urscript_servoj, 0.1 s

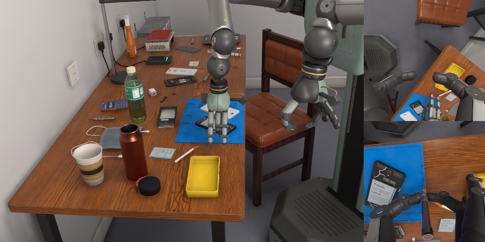R joints 106 13 -118 93 -66 13 111, 538 -54 63, 2 -2 -100, 52 85 0, 5, tips 0 -13 129, 23 81 144, 0 10 131, -23 81 144. L joints 137 55 -123 125 -77 14 -25, 473 288 217, 18 1 -98, 98 -2 18, 26, tips 0 23 129, 23 -102 129, 0 -21 131, -23 -102 129. Torso joints 630. Base. Camera 1066 995 770, -30 -81 -49, -92 39 -8
servoj([1.8571, 0.2242, -2.0542, 1.6255, -1.1525, 0.2274, 1.9349]) # right
rq_move(245) # right
set_thumb([0.000, -0.013, 0.129]) # right
set_index([0.023, 0.081, 0.144]) # right
set_middle([0.000, 0.010, 0.131]) # right
set_ring([-0.023, 0.081, 0.144]) # right
servoj([2.3897, 0.9631, -2.1513, 2.1866, -1.3429, 0.2519, -0.4407]) # left
rq_move(202) # left
set_thumb([0.000, 0.023, 0.129]) # left
set_index([0.023, -0.102, 0.129]) # left
set_middle([0.000, -0.021, 0.131]) # left
set_ring([-0.023, -0.102, 0.129]) # left
set_torso([0.630])
set_base([0.000, 0.000, 0.0000])

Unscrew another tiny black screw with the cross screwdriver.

servoj([1.8618, 0.2395, -2.0534, 1.6398, -1.1558, 0.2256, 1.9324]) # right
rq_move(255) # right
set_thumb([0.000, 0.008, 0.113]) # right
set_index([0.023, 0.082, 0.144]) # right
set_middle([0.000, -0.023, 0.099]) # right
set_ring([-0.023, 0.082, 0.144]) # right
servoj([2.3895, 0.9635, -2.1518, 2.1857, -1.3428, 0.2519, -0.4422]) # left
rq_move(201) # left
set_thumb([0.000, 0.024, 0.129]) # left
